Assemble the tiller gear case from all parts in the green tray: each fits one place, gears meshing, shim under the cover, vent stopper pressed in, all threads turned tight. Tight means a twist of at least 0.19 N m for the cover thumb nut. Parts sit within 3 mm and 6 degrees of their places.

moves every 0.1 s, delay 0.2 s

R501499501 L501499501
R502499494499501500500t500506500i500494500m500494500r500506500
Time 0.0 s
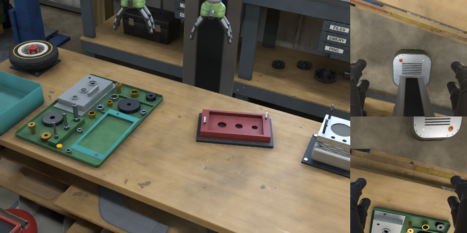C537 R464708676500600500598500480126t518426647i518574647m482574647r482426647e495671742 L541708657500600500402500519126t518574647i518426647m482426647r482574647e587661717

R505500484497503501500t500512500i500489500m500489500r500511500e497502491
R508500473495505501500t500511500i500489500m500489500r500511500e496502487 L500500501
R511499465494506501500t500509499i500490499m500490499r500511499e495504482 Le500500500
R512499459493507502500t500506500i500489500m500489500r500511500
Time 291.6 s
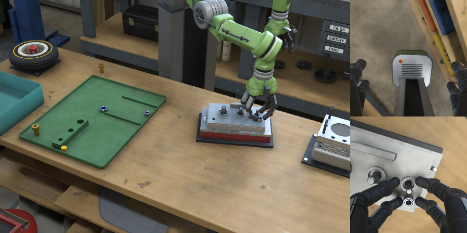C537 R574727556502600502598497519023t519480647i518518646m482518647r482482647e535667622 L600716640500600500416500446126t518574647i518426647m482426647r482574647e592669715

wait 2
R500492501
R498484501
R492479503500497500500
R482481505500495500500t500497500i500502500m500503500r500498500
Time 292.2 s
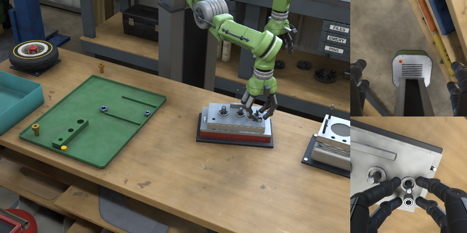C537 R574726556502600502598497519022t519481647i518519647m482519647r482481647e535667622 L600716640500600500416500446126t518574647i518426647m482426647r482574647e592669715

R469487508500491500500
R458494510500488501500i500502500r500498500
R451498512500486501500
R448500512500485501500
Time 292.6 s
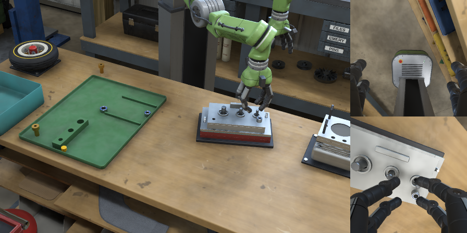C537 R570719557503600501597497524024t519480647i518520647m482520647r482480647e531667625 L600716640500600500416500446126t518574647i518426647m482426647r482574647e592669715

R447501512500485501500
R448500512500485501500
R448500512500485502500
R447500512500484502500
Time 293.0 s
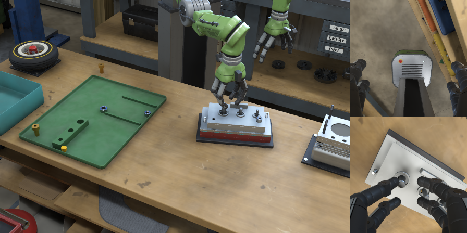C537 R547718562502600501589498546027t519478647i518521647m482522647r482479647e521671634 L600716640500600500416500446126t518574647i518426647m482426647r482574647e592669715

R447500513501484501500
R447500512500484501500
R447500510500485501500
R446501509500485501500
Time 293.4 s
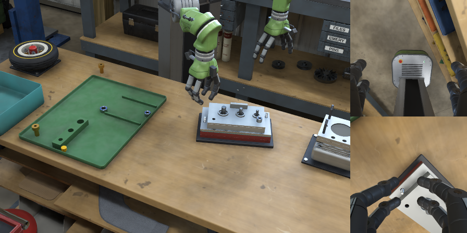C537 R526718568502600501577498564027t519478647i518521647m482522647r482479647e512671642 L600716640500600500416500446126t518574647i518426647m482426647r482574647e592669715

R446503506500484501500
R448506504500484501500
R452514508499486501500
R459523514499488502500
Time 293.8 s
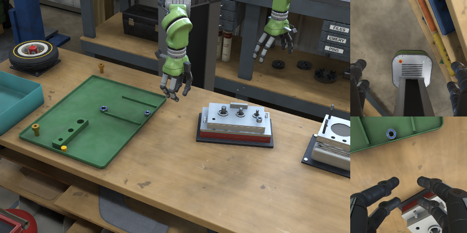C537 R504719572501600500561499579027t519478647i518521647m482522647r482479647e506671647 L600716640500600500416500446126t518574647i518426647m482426647r482574647e592669715

R471528515500492501500
R483527511500495501500
R493523506
R498516503
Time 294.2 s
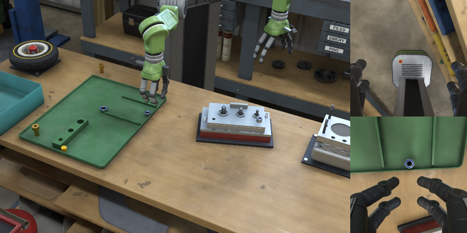C537 R487727576501600500546499589027t519478647i518521647m482522647r482479647e503673651 L600716640500600500416500446126t518574647i518426647m482426647r482574647e592669715

R500507501
hold
hold
hold
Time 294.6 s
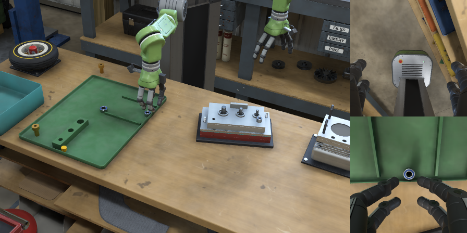C537 R485735578500600501544499590027t519478647i518521647m482522647r482479647e503676652 L600716640500600500416500446126t518574647i518426647m482426647r482574647e592669715

R500505502
R501512502
R501516502
R500515502499499500500
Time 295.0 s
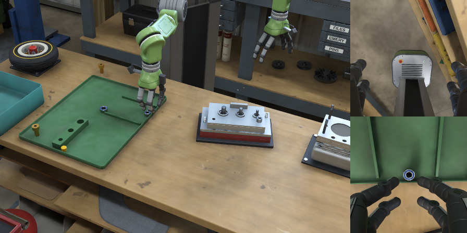C537 R485736578500600500544500590027t519478647i518521647m482522647r482479647e503676652 L600716640500600500416500446126t518574647i518426647m482426647r482574647e592669715

R500513502
R500511502
R500508502
R500505502
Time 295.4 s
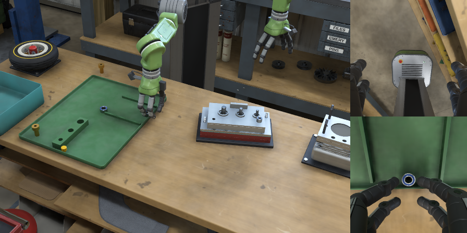C537 R485742578500600500544500590027t519478647i518521647m482522647r482479647e503679653 L600716640500600500416500446126t518574647i518426647m482426647r482574647e592669715

R500502501
hold
hold
Rt500503500i500497500m500497500r500503500
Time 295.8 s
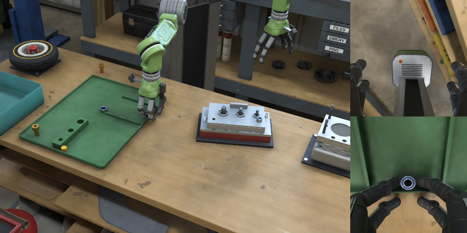C537 R485745578500600500544500590027t519478647i518521647m482522647r482479647e503680653 L600716640500600500416500446126t518574647i518426647m482426647r482574647e592669715

Rt500505500i500495500m500494500r500505500
Rt500505500i500495500r500505500
Rt500505500i500495500m500494500r500505500
Rt500500499i500499500m500494500r500505500
Rm500494500r500505500
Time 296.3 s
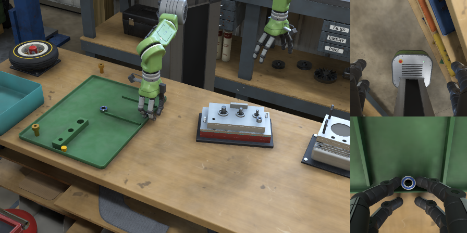C537 R485744578500600500544500590020t519482647i518518647m482517647r482483647e503680653 L600716640500600500416500446126t518574647i518426647m482426647r482574647e592669715

Rt500500499i500500499m500494500r500505500
Rm500494500r500505500
Rt499500500m500494500r500505500
Rm500495500r500505500
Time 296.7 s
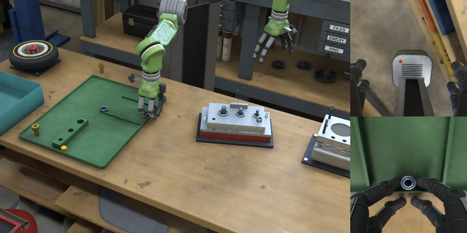C537 R485744578500600500544500590021t519481646i518518647m482510647r482489647e503680653 L600716640500600500416500446126t518574647i518426647m482426647r482574647e592669715

Ri500499500m500498499r500501499
Rt501504499i500494498m500494497r500505497
Rt501508497i500488496m500489494r500511494
Rt501510497i500486495m500486493r500513494
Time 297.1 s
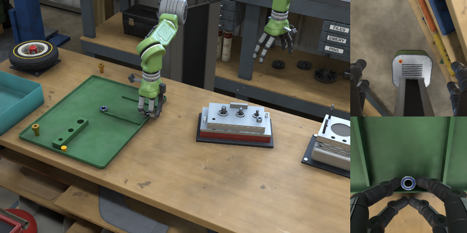C537 R485745578500600500544500590021t518481646i518518647m482506647r482492647e503680653 L600716640500600500416500446126t518574647i518426647m482426647r482574647e592669715

Rm500487494
hold
hold
R501497501t499509497
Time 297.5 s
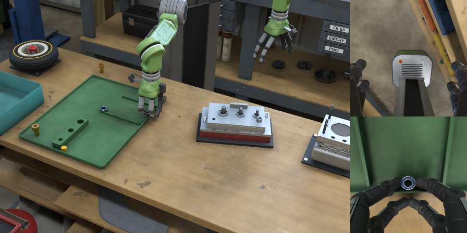C537 R485745578500600500544500590018t519483646i518516646m482504646r482493646e503680653 L600716640500600500416500446126t518574647i518426647m482426647r482574647e592669715

R501494501
R500492501
R500491501
R500488501
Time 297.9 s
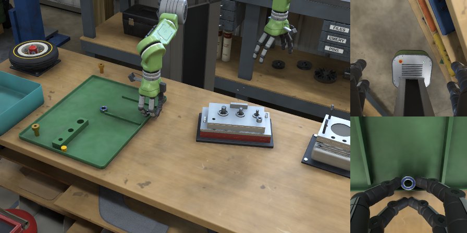C537 R485743578500600500544500590018t518483646i518516646m482504646r482493646e503679653 L600716640500600500416500446126t518574647i518426647m482426647r482574647e592669715

R500485501
R501482501500501500500
R503478500
R507474497500503500500
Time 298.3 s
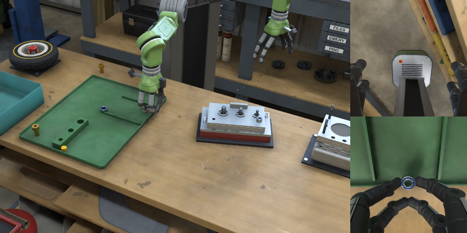C537 R485738578500600499544500590018t518483646i518516646m482504646r482493646e503678653 L600716640500600500416500446126t518574647i518426647m482426647r482574647e592669715

R512470494500504500500
R522467490501507500500
R533466488501511500500
R543471491500515499500
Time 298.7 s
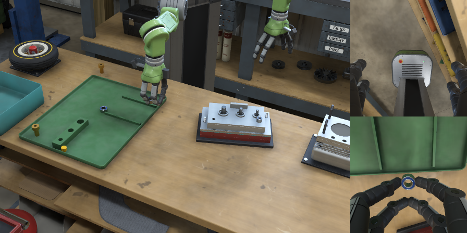C537 R489727576500600499548501588017t518483646i518516646m482504646r482493646e503675652 L600716640500600500416500446126t518574647i518426647m482426647r482574647e592669715

R550478495500517499500
R554487494500518499500
R556493490500519500500
R556497488500519499500
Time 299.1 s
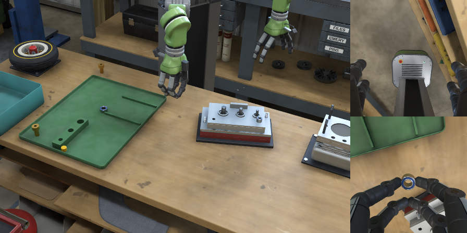C537 R507717571500600500566500575017t518483646i518516646m482504646r482493646e507671647 L600716640500600500416500446126t518574647i518426647m482426647r482574647e592669715

R556499487500519499500
R555500487500519499500
R555499487500519499500
R556499487500519499500
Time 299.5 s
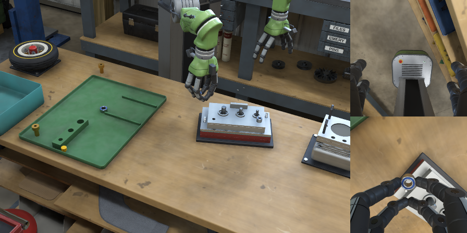C537 R527716566500600500582501557017t518483646i518516646m482504646r482493646e514671640 L600716640500600500416500446126t518574647i518426647m482426647r482574647e592669715

R554498487499518499500
R547499489499516499500i501488496
R537501491499513499500
R523505495499508499500
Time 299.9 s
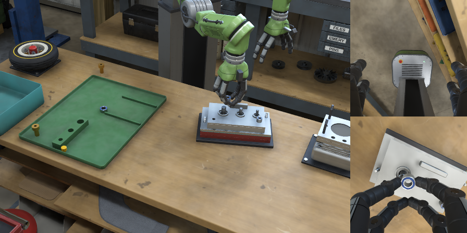C537 R553716558499600500595501530017t518483646i518516646m482504646r482493646e524670629 L600716640500600500416500446126t518574647i518426647m482426647r482574647e592669715

R511507498499504499500
R503505500
R500502500
hold
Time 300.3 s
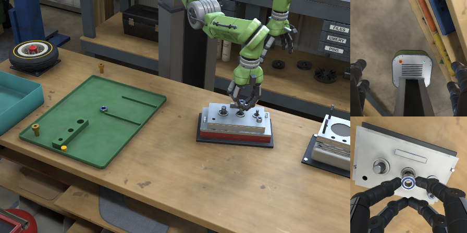C537 R562718556499600500598501519018t518483646i518517646m482504646r482493646e529669625 L600716640500600500416500446126t518574647i518426647m482426647r482574647e592669715

Ri501488496
Ri501488496
R500502501499500500500i501487496
R499505501498500500500i501487496
R499506501i501487496
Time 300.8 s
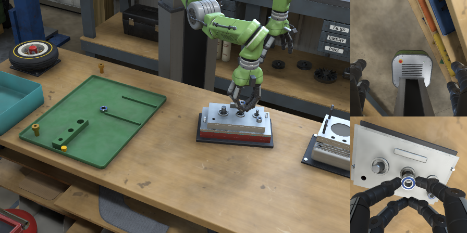C537 R562718556500600500598500520018t518483646i518517646m482504646r482493646e529669625 L600716640500600500416500446126t518574647i518426647m482426647r482574647e592669715

R499505501i501487495
R500505501i501487495
R500505501i501487495
Ri501488495
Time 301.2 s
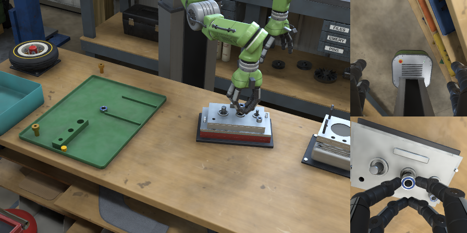C537 R562721556500600498598500520017t518483646i518517647m482504646r482493646e529671626 L600716640500600500416500446126t518574647i518426647m482426647r482574647e592669715

Ri501488495
R500499501i501488496
Ri501488496
Ri502488496
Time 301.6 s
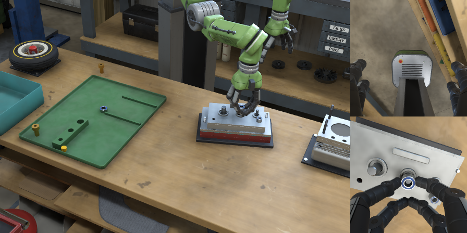C537 R562722556500600498598500520017t518483646i518517646m482504646r482493646e529671626 L600716640500600500416500446126t518574647i518426647m482426647r482574647e592669715

R499502501i502487496
R499505500i502487496
R500506500i502487495
R500505501i502487495
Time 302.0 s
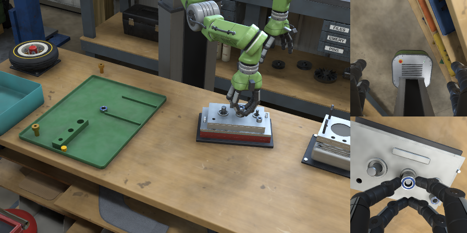C537 R561723556500600498598500520018t518483646i518517647m482504646r482493646e529672626 L600716640500600500416500446126t518574647i518426647m482426647r482574647e592669715

Ri502487495
Ri502488495
Ri502488495
Ri502488495
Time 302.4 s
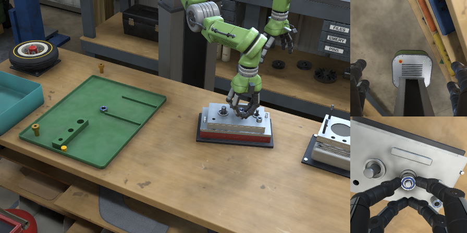C537 R562725555500600498598500520017t518483646i518517647m482504646r482493646e529672626 L600716640500600500416500446126t518574647i518426647m482426647r482574647e592669715

Ri502488496
R500500501497500500500i502488496
R500500500495500499500i502488496
R499500501495500499500i502487496
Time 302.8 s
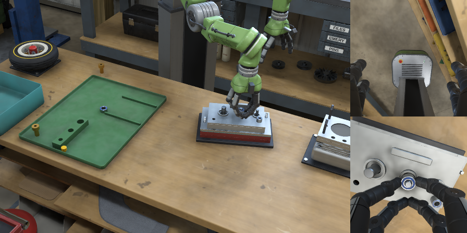C537 R561725555500600498598501520018t518483646i518517646m482504646r482493646e529672626 L600716640500600500416500446126t518574647i518426647m482426647r482574647e592669715

R499500502496500499500i502487496
Ri502487495
R499501502i502487495
R499500502i502487495
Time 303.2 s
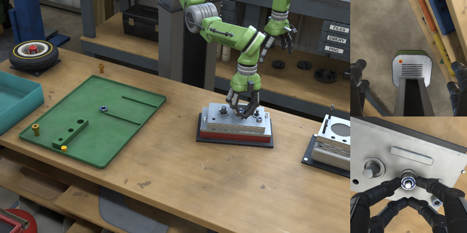C537 R561726555501600491598501520017t518483646i518517647m482504646r482493646e528675629 L600716640500600500416500446126t518574647i518426647m482426647r482574647e592669715

R499500503i502488495
R500501502502500501500i502488495
R500501500504500501500i502488496
R500501499505500501500i502488496
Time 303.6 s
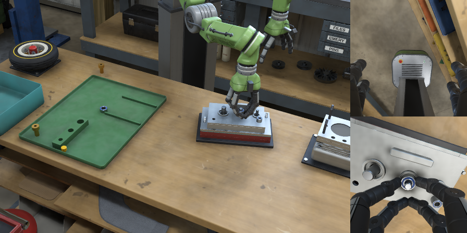C537 R561726556501600491598501520017t518483646i518516646m482504646r482493646e528675630 L600716640500600500416500446126t518574647i518426647m482426647r482574647e592669715

R500501499504500501500t500509496i502488496
Ri502488496
Ri502488496
R500501501500500500500i502488496
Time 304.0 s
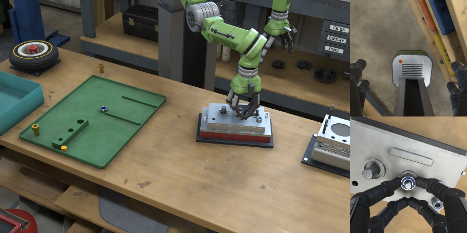C537 R561726555500600498598501520017t518483646i518516646m482504646r482493646e529673626 L600716640500600500416500446126t518574647i518426647m482426647r482574647e592669715

Ri502488496
Rt500507497i502491497m500491495r500509496
Rt500502499i501497499m500497499r500503499
Rt500499500i500501500m500501500r500499500
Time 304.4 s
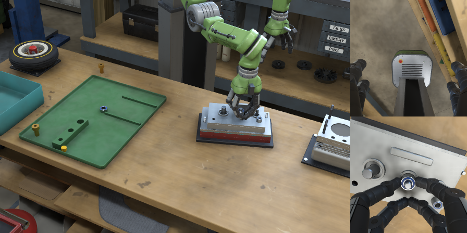C537 R562726555500600498598501520017t518483646i518516646m482504646r482493646e529672626 L600716640500600500416500446126t518574647i518426647m482426647r482574647e592669715

Rt500499500i500502500m500501500r500499500
Rt500499500i500503501m500502500r500498500
R499500501t500498500i500503501m500502500r500498500
Rt500495500i500506500m500507500r500493500
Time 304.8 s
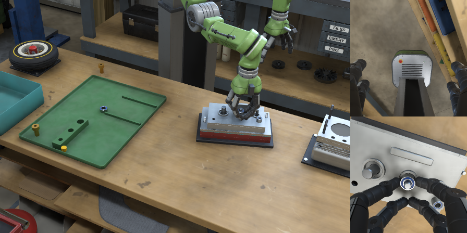C537 R561727555500600498598501520021t518481646i518518646m482506646r482491646e529672626 L600716640500600500416500446126t518574647i518426647m482426647r482574647e592669715

Rt500496500i500507500m500512500r500489500
Rt500499500i500505500m500513500r500490500
Rt500502500i500500501
Ri500497500
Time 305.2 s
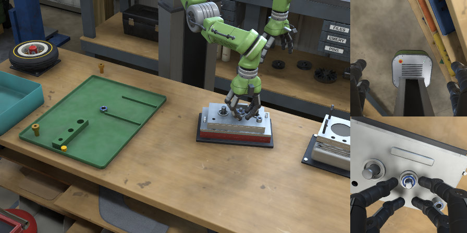C537 R561727555500600498598501520030t518477646i518523646m482512646r482486646e529673626 L600716640500600500416500446126t518574647i518426647m482426647r482574647e592669715

Rr500498501
hold
R500499501
hold
R500498501
R500491501
R499484501
